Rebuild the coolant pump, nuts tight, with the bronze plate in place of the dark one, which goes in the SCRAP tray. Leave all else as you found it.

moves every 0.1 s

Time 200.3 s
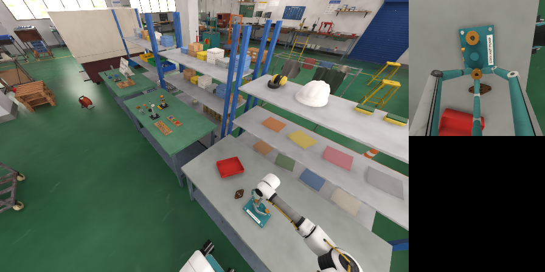C545 R590754336500600500400500503022t500482698i515509699m486508699e620675249

R499499498500578500500e499508499
R498498498500577500500
R498499498499577500500
R498499498499577500500
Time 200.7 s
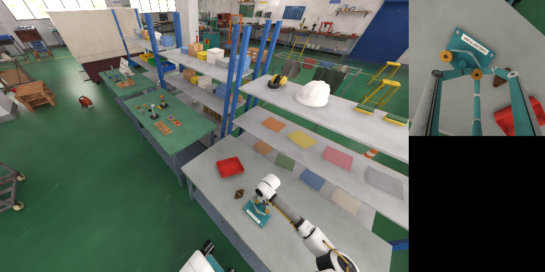C545 R591755336500600500440500580022t500482698i515510699m486509699e620678248

R497499498499578500500e498510499
R497499498500578500500i477481488m522486490
R497498498500578500500
R497498498500577500500
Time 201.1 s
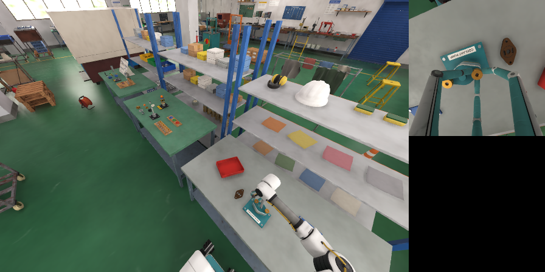C545 R591755336500600500525500597022t500483698i516510699m487509699e619682248

R497499499500577500500e496513500
R496499499500577500500
R496498499500578500500
R496499500500578500500e495514500
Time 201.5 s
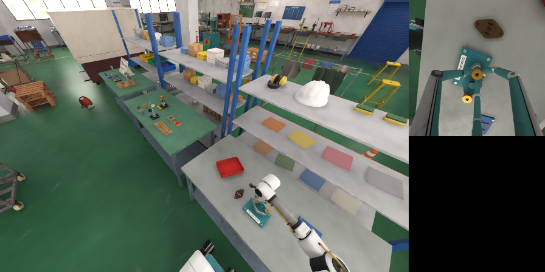C545 R591755336500600500586500551022t500482698i516509699m487509698e618687248

R497498500500578500500e495514500
R497499500500577500500m520485490
R497498500500577500500
R498499501500562500500t500509497i487491495m510492496e494513500
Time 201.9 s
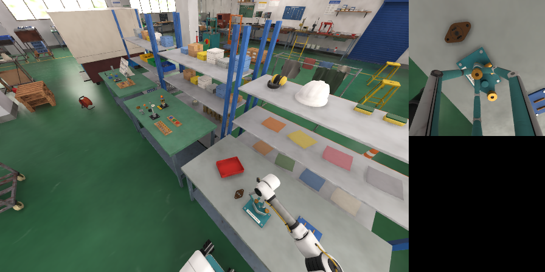C545 R590755336500600500589500455022t500482698i516509699m487508698e616692248

R498498501500535500500t500501500i500501500m500501500
R498498501500498500500t500499500i501501500m499501500
R498499500500464500500t500499500i501500500m499501500
R499499500500440500500t500498500i501500500m499500500
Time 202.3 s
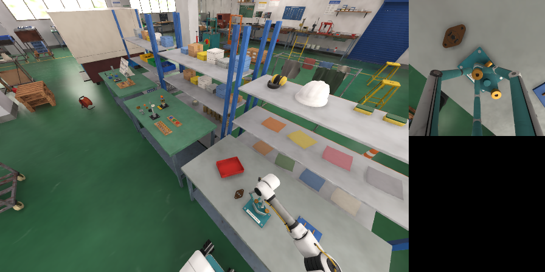C545 R590755337500600500591500459027t500480698i518511700m484510699e615693249

R499499500500428500500t500497500i502501500m499501500e508483498
R498499500500425500500t500499500i502501500
R499498500500424500500
R498499500500424500500
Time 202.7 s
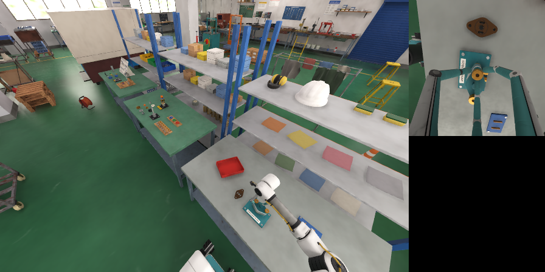C545 R590755337500600500595500532030t500478698i520512700m483511699e617687249

R499499500500423500500e505485499
R499499500500423500500
R499498500500423500500
R499499500500423500500
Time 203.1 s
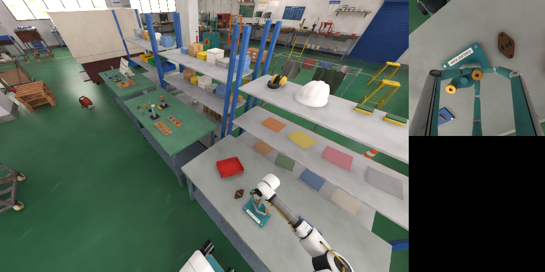C545 R590755337500600500524500597030t500479698i520512700m483511699e619683249

R498499500500423500500e503488501
R499499500500423500500
R499498500500424500500
R498498500500424500500
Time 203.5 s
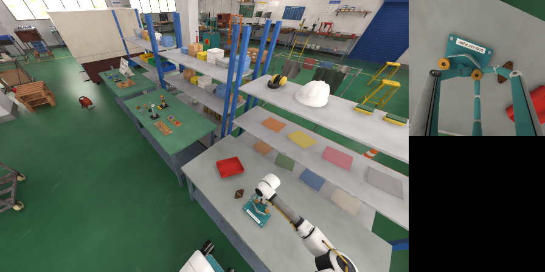C545 R590755337500600500440500580030t500479698i520512700m483511699e620679249

R499499500500424500500e502489501
R498499500500423500500
R499499500500423500500
R498499500500423500500i501500500m498501500
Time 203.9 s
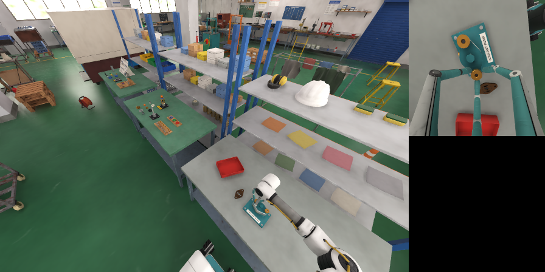C545 R590754336500600500400500505030t500479698i520512700m483511699e620676250

R499498500500423500500e501490501
R498499500500423500500t500499500
R499499500501423500500t500498501m498500500
R499499500501424500500t500498501
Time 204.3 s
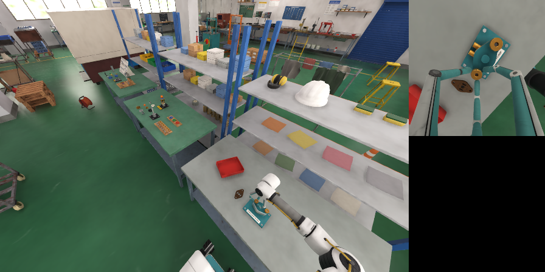C545 R590755337500600500426499433033t500478699i521512700m481512699e620673250

R499498500501424500500t500498501e501492501
R498499500500423500500t500504501i495497500m503498501
R498499500500423500500t500505500
R498499500500436500500t500506500i495497500m504498500
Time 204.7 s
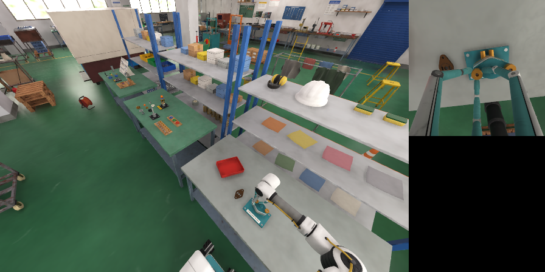C545 R590754337500600500515500401027t500480700i517510700m482510700e620670250

R499499500500460500500t500505500i499500500m505497500
Rt500508497i490494496m509494496
Rt500514495i482489493m517491494
Rt500515494i481488492m518491492
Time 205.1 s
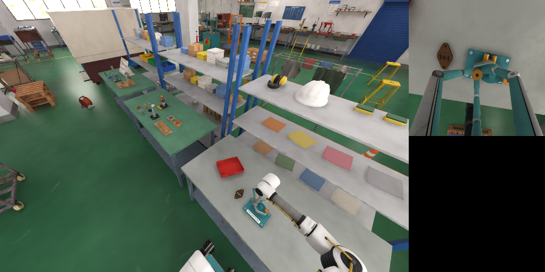C545 R590754337500600499538500408023t500482699i515510699m484509699e620670251

Ri482488493m517491493
R498498499501504500500i483488493
R498498499500523500500e501500498
R499498499500545500500
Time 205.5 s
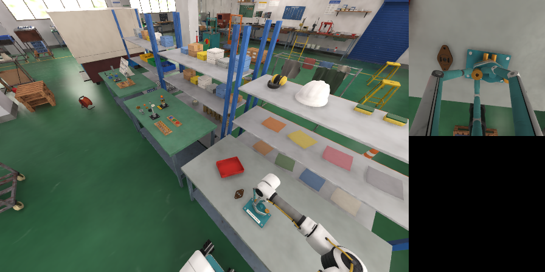C545 R590755336500600500532500405022t500482699i516508699m485509699e620670250

R499498500500562500500
R499498500500569499500i481491493m515490494e500505499
R499498500500572499500
R499498500500572500500
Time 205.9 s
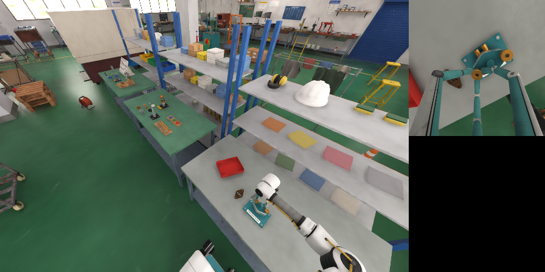C545 R590754337500600500460500409022t500482699i516508699m485509699e620672250

R499498499500573500500e500506498
R499498499500572500500
R498498499499572500500
R498499499499572500500t500516495i479489492m519488493
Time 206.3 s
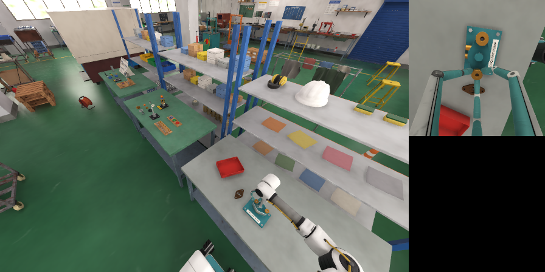C545 R591755336500600500402500479022t500483699i516509699m485509699e620674249

R498499499500573500500t500514496i482490493m516490494e499507500
R498498499500573500500i481489492m518489493
R498498499500572500500t500517494i478488491m521488491
R498499500500572500500t500519493i476486489m523486490
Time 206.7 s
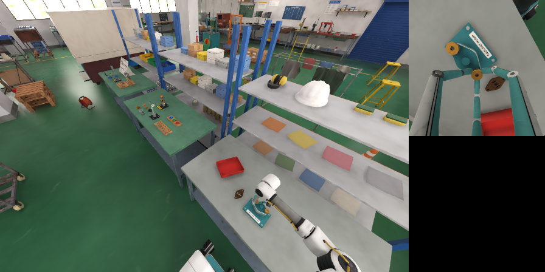C545 R591755336500600500419500558022t500483699i515509699m485509699e620677249

R498499500499572500500t500520493i474486489m524485489e498509500
R498498500500572500500t500513496i482490493m516489493
R498498500500572500500
R498498500500572500500
